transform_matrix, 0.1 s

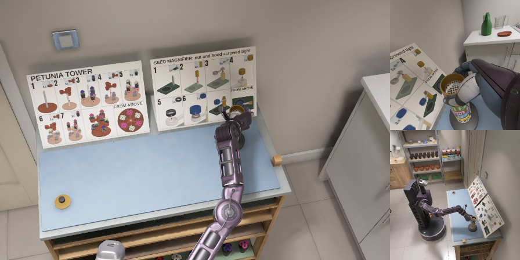R 735 -381 196, 77 22 -60, 28 -96 0, 51, tips 11 8 104, 20 71 105, 6 72 105, -9 36 47, -18 35 43. Base. Camera -326 -176 1551, 58 -3 -81, 1 -100 5
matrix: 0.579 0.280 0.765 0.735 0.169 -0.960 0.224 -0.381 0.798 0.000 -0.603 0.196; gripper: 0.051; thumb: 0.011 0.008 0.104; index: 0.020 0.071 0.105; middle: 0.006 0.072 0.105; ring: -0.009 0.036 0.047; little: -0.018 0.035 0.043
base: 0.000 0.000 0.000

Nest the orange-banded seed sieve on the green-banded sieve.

matrix: 0.579 0.281 0.766 0.736 0.169 -0.960 0.224 -0.381 0.798 0.000 -0.603 0.196; gripper: 0.036; thumb: 0.014 0.030 0.101; index: 0.019 0.060 0.104; middle: 0.005 0.061 0.103; ring: -0.009 0.036 0.046
